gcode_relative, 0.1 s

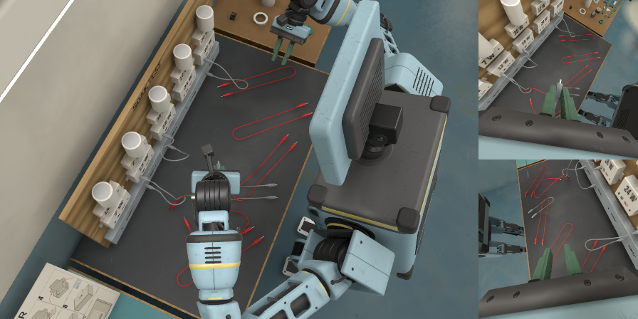R 399 -304 282, 4 63 -78, 100 -7 0, 24. L 404 159 405, 22 -54 -82, -93 -36 -1, 11. Base. Camera 219 489 1446, 13 -34 -93, -92 -39 1

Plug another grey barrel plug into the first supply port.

T2 G91 G1 X4.1 Y5.6 Z-22.3 A0.2 B0.3 C4.0 S0.1
